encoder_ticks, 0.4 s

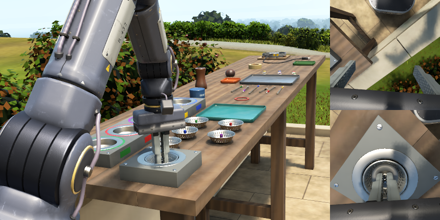R joints 30 20 -8 100 -18 49 -26, 372 -470 852, 0 0 -100, 0 100 0, 6. L joints -41 37 1 62 -16 95 42, 444 -41 1106, 0 0 -100, 0 100 0, 110. Torso joints 452. Camera -523 -188 1191, 92 -31 -23, -33 -94 -6
2384,2276,1956,3191,1845,2603,1748,6,1585,2466,2065,2751,1870,3130,2531,110,452

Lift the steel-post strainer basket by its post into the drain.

2385,2278,1956,3190,1846,2602,1748,22,1585,2467,2065,2750,1870,3130,2531,110,452
